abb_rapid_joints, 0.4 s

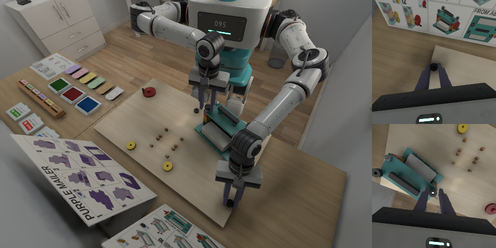R joints 106 1 -94 79 -73 89 -106, 434 60 161, -1 1 -100, 5 -100 -1, 32. L joints 97 21 -121 50 -82 56 44, 710 257 37, 36 9 -93, 23 -97 -1, 24. Torso joints 308. Base. Camera 878 203 681, -52 -29 -81, -42 91 -5
T_ROB_R: MoveAbsJ [106.1,1.5,-94.4,78.8,-72.9,89.1,-106.3], vmax, fine, tool0;
T_ROB_R: g_MoveTo 31.8;
T_ROB_L: MoveAbsJ [96.9,20.7,-121.0,50.4,-82.1,56.3,44.3], vmax, fine, tool0;
T_ROB_L: g_MoveTo 24.0;
Set_torso [308.2];
Set_base [0.0,0.0,0.0];

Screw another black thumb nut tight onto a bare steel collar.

T_ROB_R: MoveAbsJ [106.2,0.9,-94.4,79.6,-73.1,89.1,-104.7], vmax, fine, tool0;
T_ROB_R: g_MoveTo 31.2;
T_ROB_L: MoveAbsJ [96.8,20.7,-121.0,50.3,-82.1,56.3,44.3], vmax, fine, tool0;
T_ROB_L: g_MoveTo 0.0;
Set_base [0.0,-0.1,0.0];
